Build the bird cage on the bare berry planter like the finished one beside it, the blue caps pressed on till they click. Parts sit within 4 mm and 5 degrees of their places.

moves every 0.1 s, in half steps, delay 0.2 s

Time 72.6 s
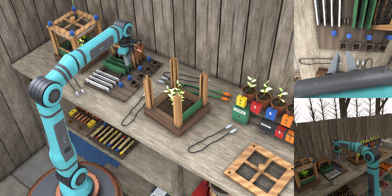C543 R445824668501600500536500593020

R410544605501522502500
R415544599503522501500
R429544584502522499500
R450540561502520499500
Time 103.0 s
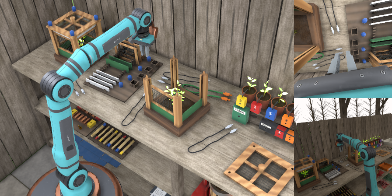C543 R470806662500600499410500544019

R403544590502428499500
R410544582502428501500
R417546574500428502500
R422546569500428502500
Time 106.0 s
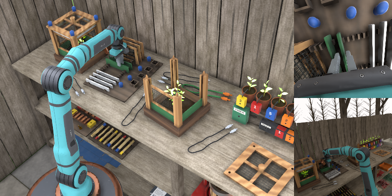C543 R432850698500600500442500419019

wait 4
R502498496
hold
hold
hold
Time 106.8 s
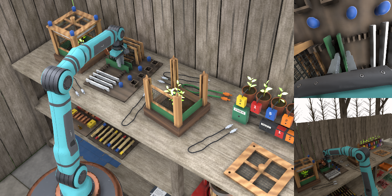C543 R433850698500600500442500419019

hold
R500498497500500500481
hold
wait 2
R500486497
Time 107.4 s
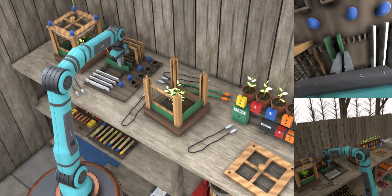C543 R433850698500600500442500419007

R500466497
R502436499
R501402502500498500500
R509380509500490500500
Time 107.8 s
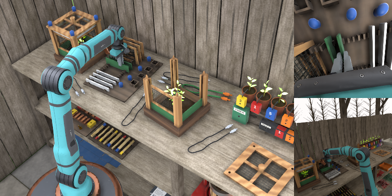C543 R433847698500600500442500419007

R521366519500476500500
R535364532500464500500
R543366544500456500500
R545368555500452500500
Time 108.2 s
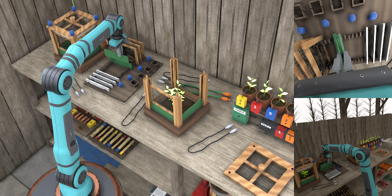C543 R435827700500600500450500413007

R547370562500450500500
R545370566500448500500
R542370568500448500500
R540372564500452500500
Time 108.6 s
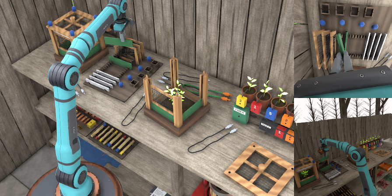C543 R443807710500600500474500403007

R538376560500456500500
R530396549500464500500
R522426535500470500500
R512458518500480500500
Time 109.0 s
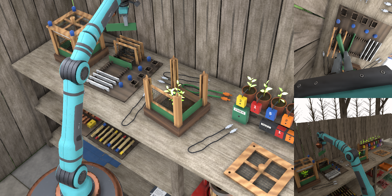C543 R449787720500600500499500400007

R506480506
hold
hold
hold
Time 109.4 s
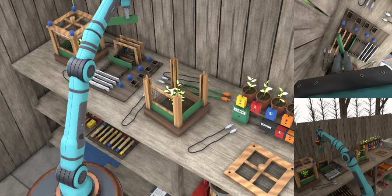C543 R450782723500600500508500400007

hold
hold
B500498500
B500493500
B501484500
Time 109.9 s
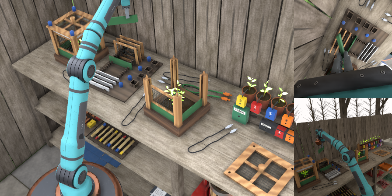C543 R450782723500600500508500400007

B501475500
B501466499
B501458499
B502451499
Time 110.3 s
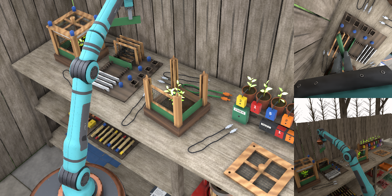C543 R458782717500600500508500400007

B503445500
B503439499
B502434499
B502430499
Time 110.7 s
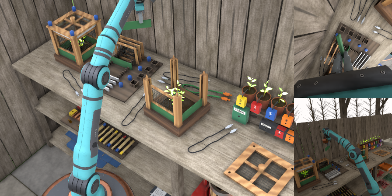C543 R475782703500600500508500400007

B502427499
B503425498
B503424498
B503425499
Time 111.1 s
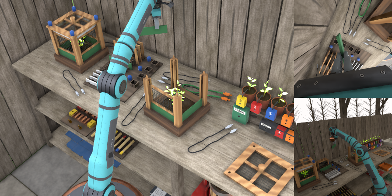C543 R499782684500600500507500400007

B503426499
B503429499
B502432499
B502436499
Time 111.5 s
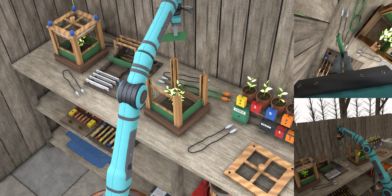C543 R523782665500600500507500400007

B502441499
B502448499
B502455499
B502462499
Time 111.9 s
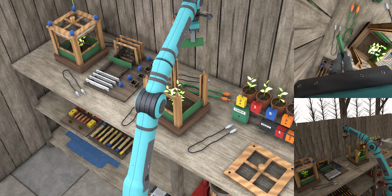C543 R542782649499600500507500400007

B501470500
B501479500
B500488500
hold
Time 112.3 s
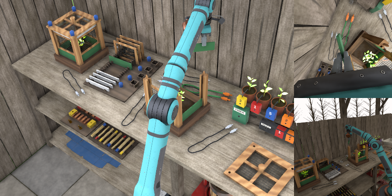C543 R553782640499600500506500400007

hold
hold
hold
hold
